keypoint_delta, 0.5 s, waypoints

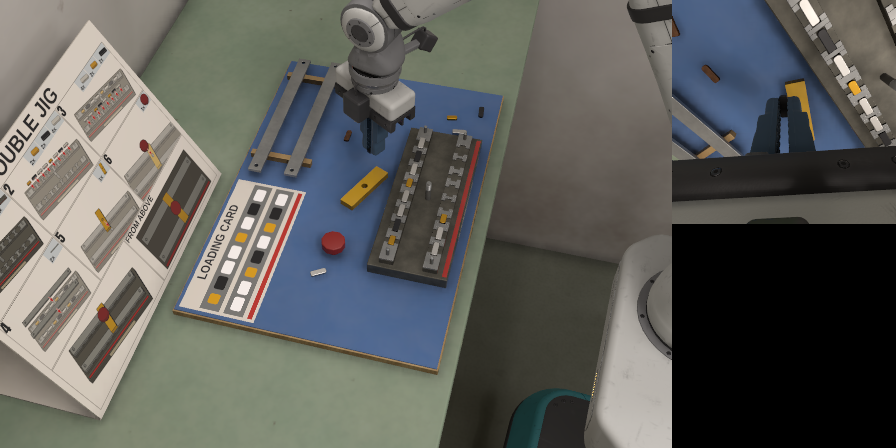R 26 916 899, -1 100 1, 67 1 -74, 7. Camera 991, -2 77 63, 100 3 0

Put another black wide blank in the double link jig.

R576483432500500488500500511
